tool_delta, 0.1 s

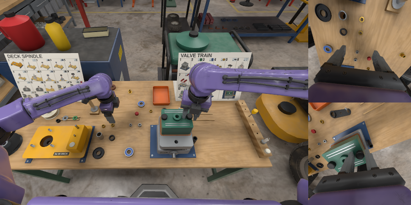R 146 476 289, 0 100 0, 97 0 -22, 34. L -206 585 366, 0 100 0, -1 0 100, 80. Base. Camera 716, 0 80 60, 100 0 0

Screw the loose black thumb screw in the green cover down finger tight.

R500500500500500423500 L500500500500500500500 B500500500
